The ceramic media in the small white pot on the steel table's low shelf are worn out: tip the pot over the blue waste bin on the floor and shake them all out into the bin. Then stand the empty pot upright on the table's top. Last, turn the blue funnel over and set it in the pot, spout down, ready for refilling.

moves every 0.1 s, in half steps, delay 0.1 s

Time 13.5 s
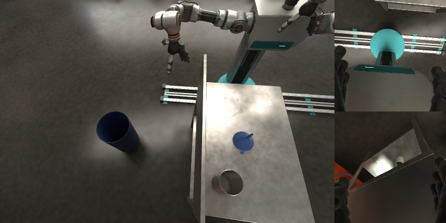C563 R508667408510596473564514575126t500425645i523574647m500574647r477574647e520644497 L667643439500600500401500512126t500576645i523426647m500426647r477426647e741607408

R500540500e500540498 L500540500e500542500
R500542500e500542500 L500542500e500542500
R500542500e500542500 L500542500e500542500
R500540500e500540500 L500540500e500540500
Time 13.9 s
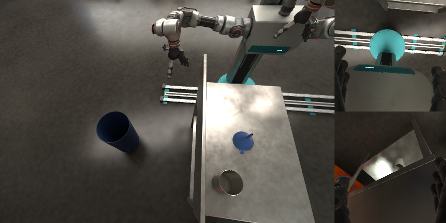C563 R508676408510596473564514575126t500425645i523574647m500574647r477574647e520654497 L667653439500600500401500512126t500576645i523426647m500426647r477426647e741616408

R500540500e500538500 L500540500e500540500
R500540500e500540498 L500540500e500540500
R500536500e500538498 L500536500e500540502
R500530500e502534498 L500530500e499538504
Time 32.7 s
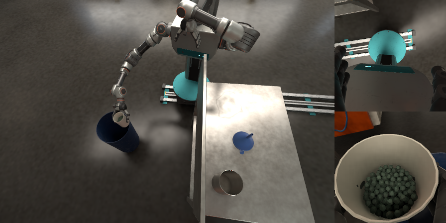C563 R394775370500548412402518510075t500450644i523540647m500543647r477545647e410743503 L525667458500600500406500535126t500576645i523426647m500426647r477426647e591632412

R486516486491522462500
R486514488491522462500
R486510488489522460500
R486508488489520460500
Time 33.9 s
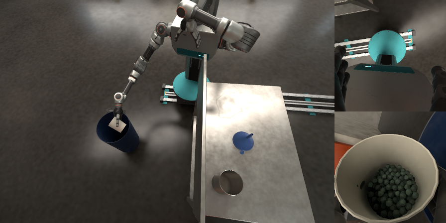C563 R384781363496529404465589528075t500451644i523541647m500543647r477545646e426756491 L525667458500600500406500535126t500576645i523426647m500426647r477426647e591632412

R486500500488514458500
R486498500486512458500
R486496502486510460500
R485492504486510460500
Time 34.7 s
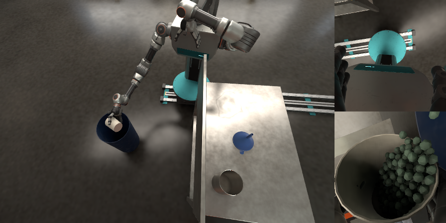C563 R377780364494511401530595509075t500451644i523541647m500543647r477545646e433758486 L525667458500600500406500535126t500576645i523426647m500426647r477426647e591632412

R484486510484506459500
R484486510484504459500
R484486512484502459500
R484486514484500459500
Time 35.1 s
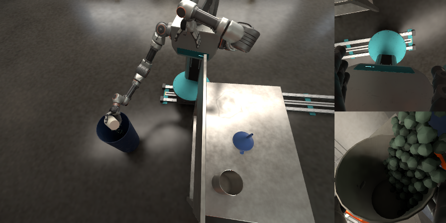C563 R374777366492501400559581496075t500451644i523541647m500543647r477545646e434758484 L525667458500600500406500535126t500576645i523426647m500426647r477426647e591632412

R486484516482500459500
R486482516482500459500
R486482516482498459500
R483480518482496459500
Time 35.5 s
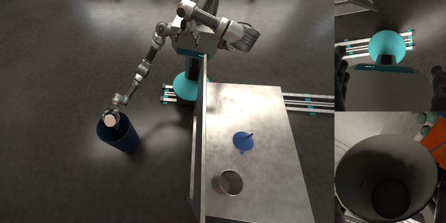C563 R371773369491490401581557487075t500451644i523541647m500543647r477545646e434758484 L525667458500600500406500535126t500576645i523426647m500426647r477426647e591632412

R485482518483496463500
R488478514486496472500
R495450507492496485500
R498432502
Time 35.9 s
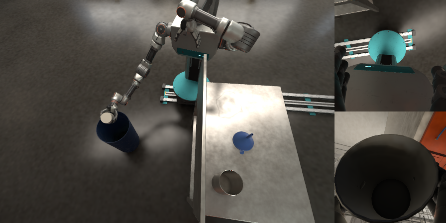C563 R367768373490480402594531484075t500451644i523541647m500543647r477545646e433758484 L525667458500600500406500535126t500576645i523426647m500426647r477426647e591632412

R502486502
R502546502
R500512498
R500456498
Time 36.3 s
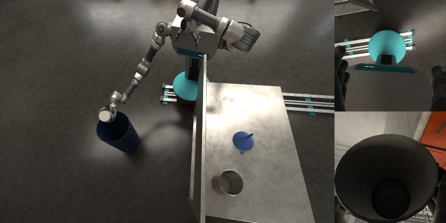C563 R367765374490480403594529484075t500451644i523541647m500543647r477545646e433759486 L525667458500600500406500535126t500576645i523426647m500426647r477426647e591632412

R500486500
R500550502
R500554500
hold
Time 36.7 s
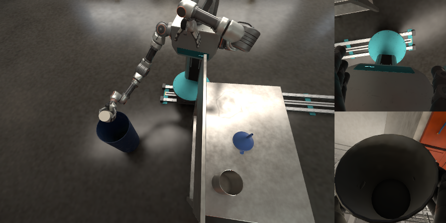C563 R367766374490480403594529484075t500451644i523541647m500543647r477545646e433758485 L525667458500600500406500535126t500576645i523426647m500426647r477426647e591632412

hold
hold
R506482487507504511500
R514460474511506526500
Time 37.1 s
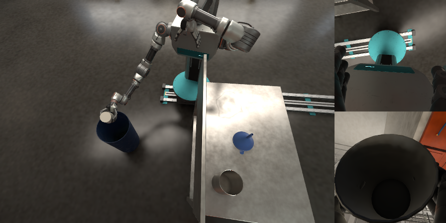C563 R367768374490479403594529484075t500451644i523541647m500543647r477545646e433758484 L525667458500600500406500535126t500576645i523426647m500426647r477426647e591632412

R523436465513506538500e501504506
R530424460518504547500e491498507
R534416456519504553500e476488511
R536410457520502557500e460476512
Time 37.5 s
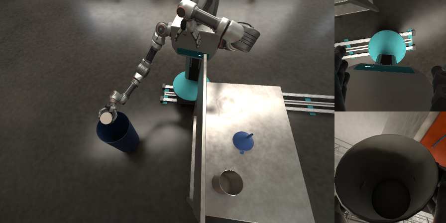C563 R372756366491487401582555485075t500451644i523541647m500543647r477545646e433758486 L525667458500600500406500535126t500576645i523426647m500426647r477426647e591632412

R538406461520500559500e446460513
R539406465520498559500e434442513
R543410468520496559500
R544412472520494559500
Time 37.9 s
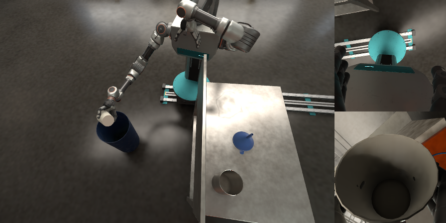C563 R380736357492498400550586495075t500451644i523541647m500543647r477545646e422750489 L525667458500600500406500535126t500576645i523426647m500426647r477426647e591632412

R544412478520492559500
R543414484522490560500
R542416490522488560500
R542416492520488559500
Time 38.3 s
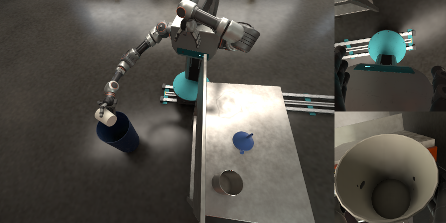C563 R391718351495510401507599509075t500451644i523541647m500543647r477545646e406728490 L525667458500600500406500535126t500576645i523426647m500426647r477426647e591632412

R543416494520486557500
R547416499520484557500
R550416503520482557500
R550416507518482557500
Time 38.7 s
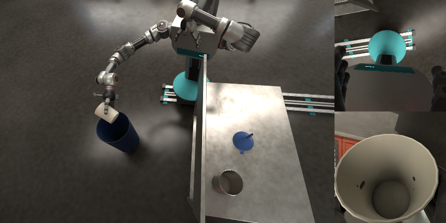C563 R400700350497522402462590521075t500451644i523541647m500543647r477545646e401709487 L525667458500600500406500535126t500576645i523426647m500426647r477426647e591632412

R551418509518480557500
R553420514518478557500
R554422518516476555500
R555422522516474555500
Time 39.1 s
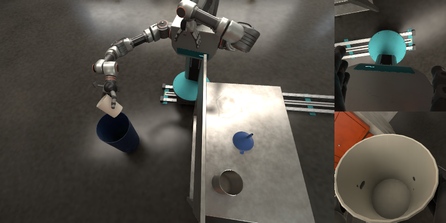C563 R412683352499534406425561523075t500451644i523541647m500543647r477545646e402694483 L525667458500600500406500535126t500576645i523426647m500426647r477426647e591632412

R557424524516472555500
R557426526515472553500
R549436527512474544500
R541448524511478536500
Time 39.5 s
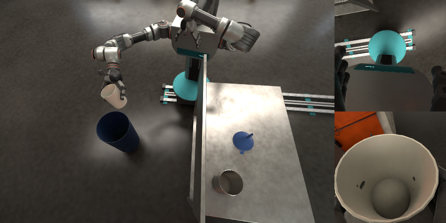C563 R424666358501545411403523510075t500451644i523541647m500543647r477545646e404681480 L525667458500600500406500535126t500576645i523426647m500426647r477426647e591632412

R530464518509484525500
R520474513506488517500
R511486508503494508500
hold
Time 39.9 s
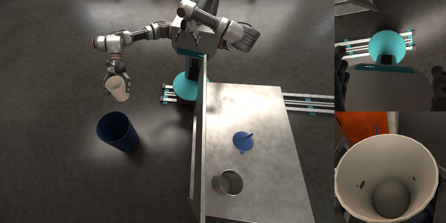C563 R431658362502551414400501498075t500451644i523541647m500543647r477545646e407674478 L525667458500600500406500535126t500576645i523426647m500426647r477426647e591632412

hold
hold
B499502500
B498509498
B496519496
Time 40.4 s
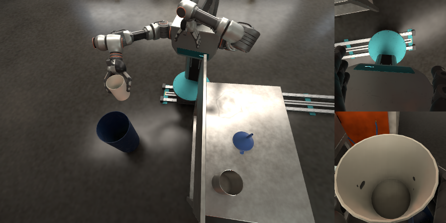C563 R431657362502551414400500498075t500451644i523541647m500543647r477545646e407673478 L525667458500600500406500535126t500576645i523426647m500426647r477426647e591632412

B493530494
B490539492
B488546490
B487553489
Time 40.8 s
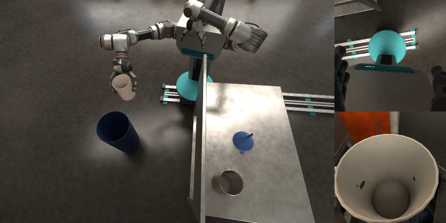C563 R441657363501551414400501499075t500451644i523541647m500543647r477545646e418673479 L536667457500600500407500536126t500576645i523426647m500426647r477426647e601632410

B485558488
B483562487
B482564487
B481564487
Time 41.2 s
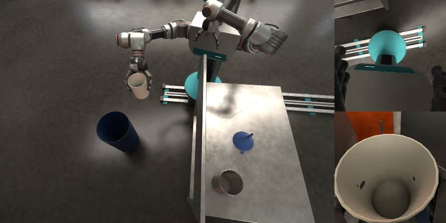C563 R461657364498551414400500503075t500451644i523541647m500543647r477545646e442673481 L560667455500600500408500540126t500576645i523426647m500426647r477426647e623632406

B480563487
B481561487
B482557488
B482551489
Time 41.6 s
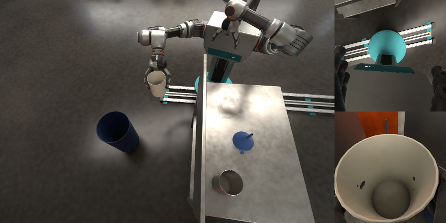C563 R484657367494551414400500507075t500451644i523541647m500543647r477545646e470673484 L586667453500600500410500543126t500576645i523426647m500426647r477426647e647632401

B484544490
B488536492
R496502499 B490527494
B493518496
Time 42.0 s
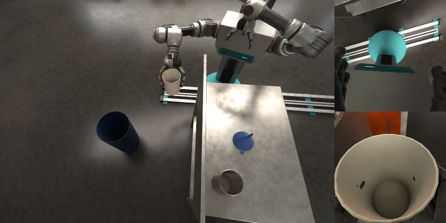C563 R501657368491551414401500510075t500451644i523541647m500543647r477545646e490673486 L606667452500600500411500546126t500576645i523426647m500426647r477426647e665632397

B497509498
hold
hold
hold
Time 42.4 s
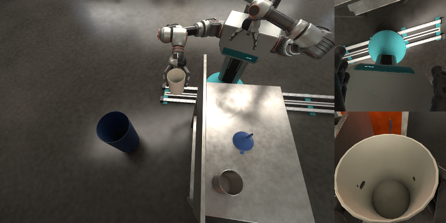C563 R505657368491551414401500511075t500451644i523541647m500543647r477545646e495673486 L611667451500600500412500547126t500576645i523426647m500426647r477426647e669632397

hold
hold
hold
hold
